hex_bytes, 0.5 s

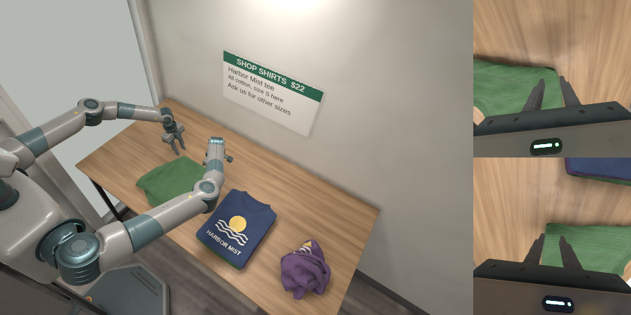R -88 1228 896, -11 98 15, -57 6 -82, 39. L -277 1227 1028, 17 98 -5, 57 -6 82, 39. Base. Camera 1319, 3 78 63, 100 -4 0

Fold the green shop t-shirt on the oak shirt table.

7EFADF7267E68117FBB1C81152371B8327FA7F3B16800800800
